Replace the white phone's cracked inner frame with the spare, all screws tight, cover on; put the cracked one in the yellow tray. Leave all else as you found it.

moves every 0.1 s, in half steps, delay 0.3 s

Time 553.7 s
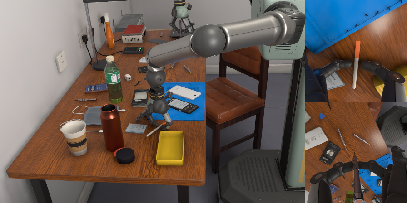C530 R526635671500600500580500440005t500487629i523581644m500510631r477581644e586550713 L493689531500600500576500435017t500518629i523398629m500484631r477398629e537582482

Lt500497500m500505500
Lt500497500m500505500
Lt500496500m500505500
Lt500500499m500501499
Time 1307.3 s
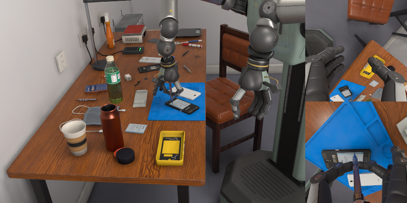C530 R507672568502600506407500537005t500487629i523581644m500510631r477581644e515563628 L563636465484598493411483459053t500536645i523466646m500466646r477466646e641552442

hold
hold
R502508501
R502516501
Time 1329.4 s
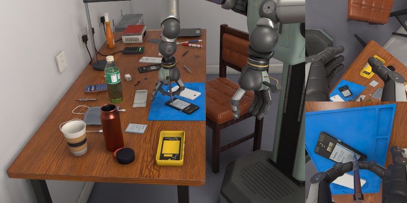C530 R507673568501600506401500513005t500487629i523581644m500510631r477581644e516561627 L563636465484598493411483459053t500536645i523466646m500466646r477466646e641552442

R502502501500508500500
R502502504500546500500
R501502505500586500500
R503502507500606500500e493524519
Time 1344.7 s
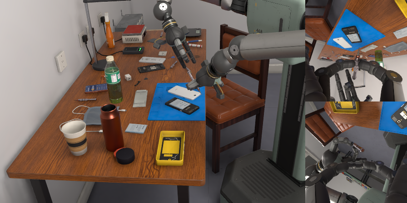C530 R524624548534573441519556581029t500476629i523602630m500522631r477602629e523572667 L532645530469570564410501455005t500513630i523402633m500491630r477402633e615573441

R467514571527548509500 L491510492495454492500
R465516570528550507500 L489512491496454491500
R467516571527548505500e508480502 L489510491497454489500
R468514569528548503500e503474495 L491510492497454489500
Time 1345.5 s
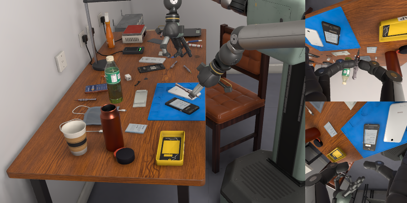C530 R509632581488594468569531565029t500476629i523602630m500522631r477602629e530566676 L527651526448580529460507409005t500513630i523402633m500491630r477402633e604567448

R480508542516530496500e504462477 L489510491502454489500
R496500514 L489510491504454489500
R503498502502500501500 L489512491505454491500
L491512492505454491500
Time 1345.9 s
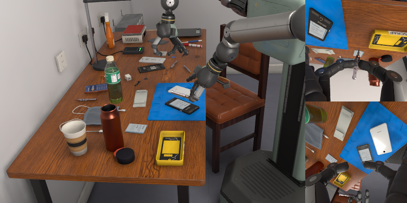C530 R501635596484598492589518542029t500476629i523602630m500522631r477602629e532556672 L524654524448585509498509400005t500513630i523402633m500491630r477402633e594562457

L491510492505454491500
L489510491507454492500e468496539
L489512491507454492500
L489510491509454493500
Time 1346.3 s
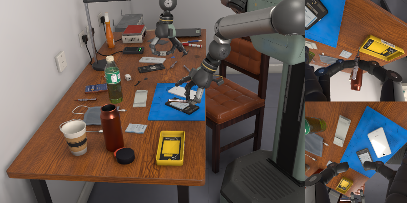C530 R501635596484598493589518542029t500476629i523602630m500522631r477602629e532555671 L522656522452588496529511405005t500513630i523402633m500491630r477402633e585562466

L490510489509456493500
L488510488510456494500
L490512489509454496500e479506527
L490512489509454496500e482494531
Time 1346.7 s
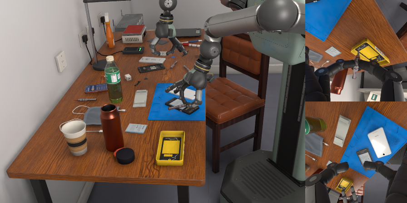C530 R501635596484598492589518542029t500476629i523602630m500522631r477602629e532555671 L519659519462591485564514424005t500513630i523402633m500491630r477402633e579563473

L488510488511454497500e485498526
L490512489510454499500
L490512489510456499500e486514515
L488510488512456500500e489502519
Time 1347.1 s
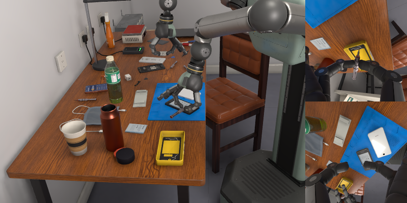C530 R501635596484598492589518542029t500476629i523602630m500522631r477602629e532555671 L516662518470593480584516447005t500513630i523402633m500491630r477402633e576563478

L489510487511454502500e491502515
L490510489511454502500e489516510
L490512489511456502500e490522506
L489512487510456503500
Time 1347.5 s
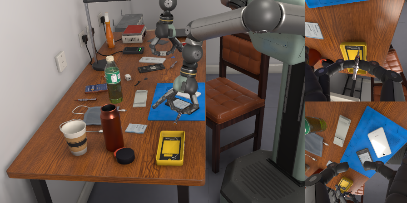C530 R501635596484598493589518542029t500476629i523602630m500522631r477602629e532555671 L513665515478595479597518481005t500513630i523402633m500491630r477402633e574565482

L491512488509454505500
L492510490509458505500
L497506493505474503500
L499500497
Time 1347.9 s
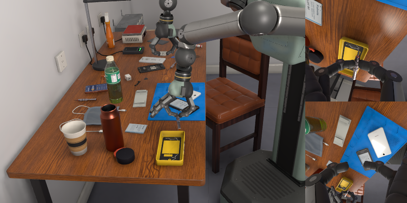C530 R501635596484598492589518542029t500476629i523602630m500522631r477602629e532555671 L510668512484597480596520520005t500513630i523402633m500491630r477402633e572569482

hold
hold
hold
hold
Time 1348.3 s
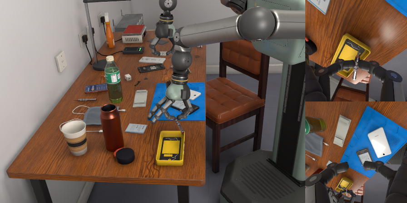C530 R501635596484598492589518542029t500476629i523602630m500522631r477602629e532555671 L509669512486597480593520532005t500513630i523402633m500491630r477402633e571571482

L504498498
R502498497 L504496498
hold
R504498498
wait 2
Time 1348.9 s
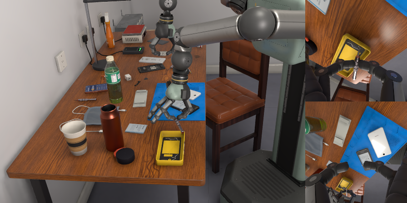C530 R501635596484598492589518542029t500476629i523602630m500522631r477602629e532555671 L509668512486597480593520532005t500513630i523402633m500491630r477402633e571571482

B500500496
B500499485
B501498469
B501497455
B501496443
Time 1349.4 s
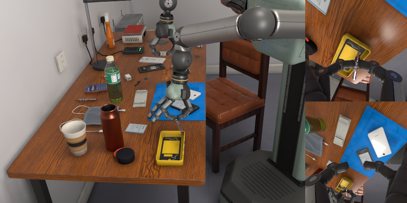C530 R501635598484598493590518540029t500476629i523602630m500522631r477602629e534555673 L508669514485597480593520530005t500513630i523402633m500491630r477402633e570571483

L502498501 B501495434
B502495431
B502495430
B501495435
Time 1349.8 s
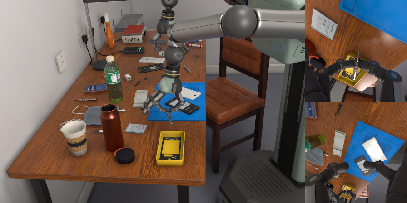C530 R504635618483598495594518528029t500476629i523602630m500522631r477602629e549555690 L499669533483597483596520517005t500513630i523402633m500491630r477402633e554571497

B501496444
B501497456
B501498469
B500499486
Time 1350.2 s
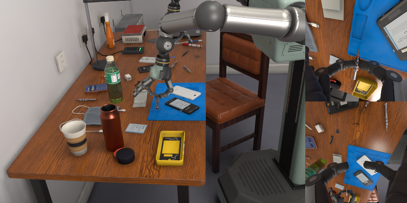C530 R514635649482598499598518506029t500476629i523602630m500522631r477602629e571555707 L491669567479597486598520495005t500513630i523402633m500491630r477402633e538571517

hold
hold
hold
hold
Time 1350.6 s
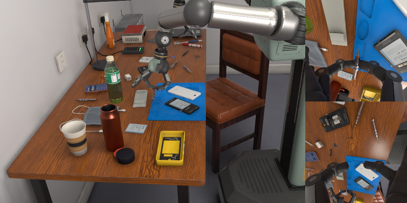C530 R518635656482598500598518501029t500476629i523602630m500522631r477602629e577555711 L490668576479597488597520490005t500513630i523402633m500491630r477402633e534571523

hold
hold
hold
L499516497497500501500
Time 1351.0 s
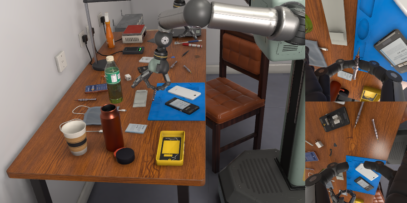C530 R518635656482598500598518501029t500476629i523602630m500522631r477602629e577555711 L490669576479597488597520490005t500513630i523402633m500491630r477402633e534571523

L495534497496500500500
L493540496493500500500
L493540496493500500500
L495540497495500501500
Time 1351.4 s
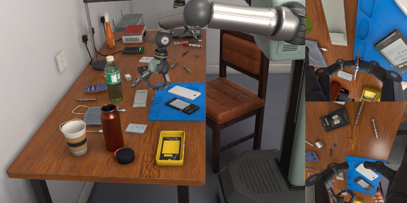C530 R518635656482598500598518501029t500476629i523602630m500522631r477602629e577555711 L490671576479597487597520489005t500513630i523402633m500491630r477402633e533574525

L493538496495500501500
L497528498
L501520498497500501500
L502516497
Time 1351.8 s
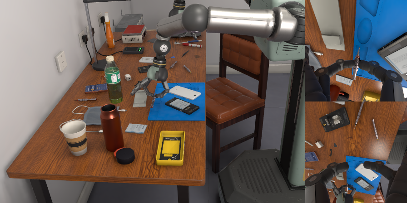C530 R518635656482598500598518501029t500476629i523602630m500522631r477602629e577555711 L488680575479596482597520489005t500513630i523402633m500491630r477402633e533580530

L503514499497500501500
L503510499
L503508499
L501506498
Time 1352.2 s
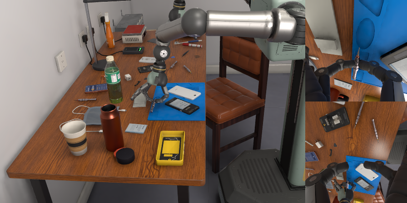C530 R518635656482598500598518501029t500476629i523602630m500522631r477602629e577555711 L487685575478595479597520488005t500513630i523402633m500491630r477402633e532583532

L501504498
L502502497
hold
hold
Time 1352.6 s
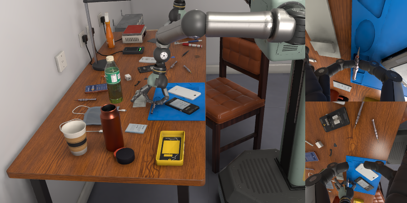C530 R518635656482598500598518501029t500476629i523602630m500522631r477602629e577555711 L487687575478595479597520488005t500514630i523402633m500491630r477402633e532584533

L501502498
hold
hold
Lt500494496m500509495
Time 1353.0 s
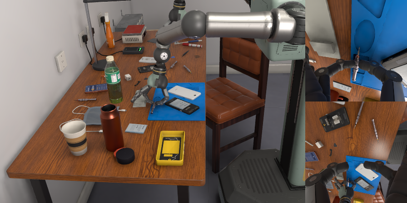C530 R518635656482598500598518501029t500476629i523602630m500522631r477602629e577555711 L487687575478595479597520488005t500514630i523402633m500491630r477402633e532584533

Lt500500499m500500501
Lt500501500
Lm500499500
Lt500501500m500498500
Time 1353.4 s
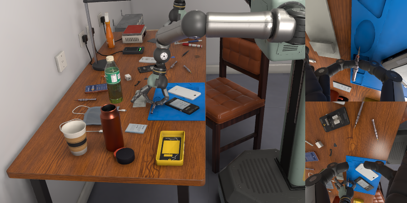C530 R518635656482598500598518501029t500476629i523602630m500522631r477603629e577555711 L487687575478595479597520488005t500514630i523402633m500491630r477402633e532584533

Lt500502500
Lt500506500m500494500
L504500498t500508500i500498498m500493500r500498498
Lt500508500i500497497r500497497
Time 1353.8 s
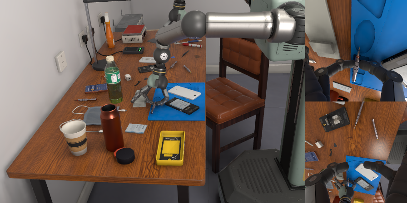C530 R518635656482598500598518501029t500476629i523602630m500522631r477602629e577555711 L487688575478595479597520488007t500515629i523402633m500490630r477402633e532584533

Li500497498r500497497
Lt500505501i500497498r500497498
hold
hold
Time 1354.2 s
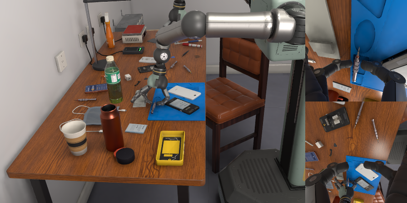C530 R518635656482598500598518501029t500476629i523602630m500522631r477602629e577555711 L487688575478595479597520488019t500520628i523399630m500483630r477400630e532584533

L503500499t500503502
hold
Lt500502502
hold
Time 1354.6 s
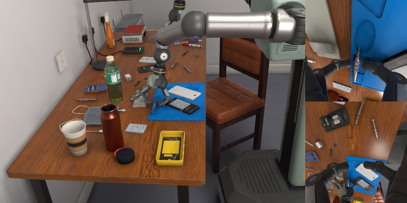C530 R518635656482598500598518501029t500476629i523602630m500522631r477602629e577555711 L487688575478595479597520488021t500521628i523398629m500483630r477397629e532584533

L504498498t500501502
L504494498e501494503
L501490498t500501502e501490505
L501486498t500500501
L505476499t500498500
L511458497t500497499
L514444497t500498499
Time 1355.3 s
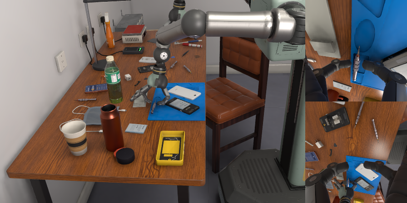C530 R518635656482598500598518501029t500476629i523602630m500522631r477602629e577555711 L487686575478595479597520488021t500522630i523398629m500483630r477397629e533582533

L514440499e509450493
L513454498e509454505
L508478498e506474506
hold
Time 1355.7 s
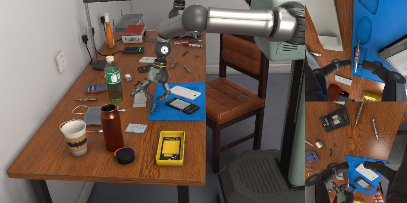C530 R518635656482598500598518501029t500476629i523602630m500522631r477602629e577555711 L489677575478595479597520488019t500520629i523398629m500483630r477397629e533574531

hold
L501498498
Lt500502502i500501501m500497502r500501501
Lt500513511i500507506m500486511r500508506
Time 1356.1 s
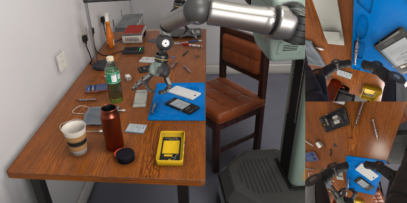C530 R518635656482598500598518501029t500476629i523602630m500522631r477602629e577555711 L490673575478595479597520488019t500520629i523398629m500483630r477397629e534571531

Lt500531518i500518513m500466518r500517512
Lt500545514i500524515m500457514r500524514
Lt500544505i500521511m500462505r500521511
Li500513506
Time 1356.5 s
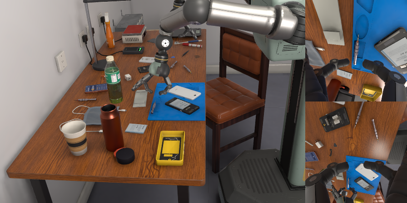C530 R518635656482598500598518501029t500476629i523602630m500522631r477602629e577555711 L490673575478595479597520488045t500531640i523405635m500468642r477405636e534571531

Lt500516498m500487498
Lt500506498r500502501
Lm500496499
L511500497503518499500t500497499i500504500m500504499r500504500
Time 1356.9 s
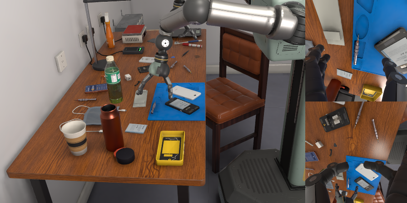C530 R518635656482598500598518501029t500476629i523602630m500522631r477602629e577555711 L490673575478595479597520488126t500574646i523425646m500430648r477425646e534571531

L525500494505552496500t500494500i500508500m500508500r500508500
L535498488505576491500t500491500i500510500m500510500r500510500
L540498487504584489500t500490500i500510500m500510500r500510500e510476432
L541500490502586489500t500491500i500510500m500510500r500510500e512478440
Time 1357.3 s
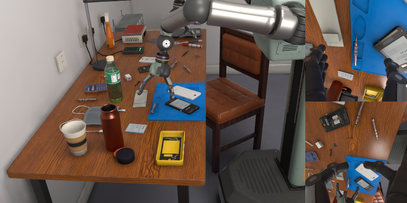C530 R518635656482598500598518501029t500476629i523602630m500522631r477602629e577555711 L492673575476596485594519472122t500572645i523430647m500432647r477430647e534569526

L537500492500584488500t500492500i500510500m500511500r500511500e511482453
L537500492498584487500t500494500i500511500m500511500r500511500e511484462
L537500492495584488500t500494500i500511500m500511500r500511500e509486473
L538502490494584490500t500493500i500511500m500511500r500511500e508486486
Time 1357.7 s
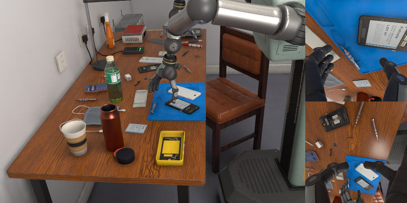C530 R518635656482598500598518501029t500476629i523602630m500522631r477602629e577555711 L501673573480598501560513421099t500561645i523443647m500444647r477443647e537564513

L537502492494584490500t500492499i500505500m500504500r500505500e508482495
L537500492492584490500t500491499i500505500m500505500r500505500e505482508
L538500495491584492500t500490500i500504500r500504500e505478519
L539502493488584493500t500498500i500502500m500502500r500502500e500494516
